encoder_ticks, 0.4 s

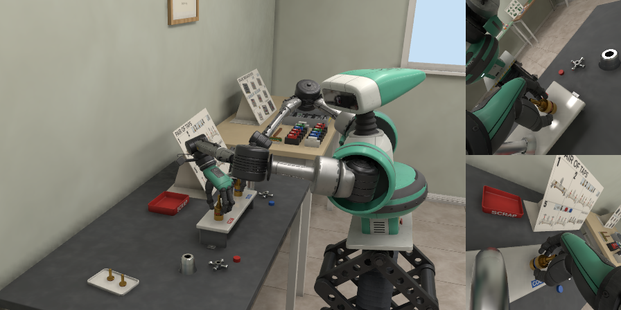R joints 124 30 -117 115 72 -88 124, 490 -103 109, 1 1 -100, 77 -64 0, 34, tips 15 22 124, 24 72 126, 6 71 126, -10 40 66, -21 39 59. L joints 107 16 -105 65 120 -114 -151, 493 106 110, 0 -1 -100, 94 -34 0, 34, tips 15 -22 124, 23 -71 125, 6 -72 125, -10 -40 66, -22 -39 60. Torso joints 219. Base. Camera -2 1510 812, 29 -90 -33, -95 -31 2
3456,2392,717,3357,2866,1051,3459,34,15,22,124,24,72,126,6,71,126,-10,40,66,-21,39,59,3264,2233,851,2787,3414,749,331,34,15,-22,124,23,-71,125,6,-72,125,-10,-40,66,-22,-39,60,219,0,0,2048

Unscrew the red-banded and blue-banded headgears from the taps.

3441,2348,729,3308,2919,988,3537,34,16,22,124,24,71,126,6,71,126,-10,40,66,-21,39,59,3283,2217,823,2804,3383,743,241,35,15,-22,124,23,-71,125,6,-72,125,-10,-40,66,-22,-39,60,219,0,0,2048
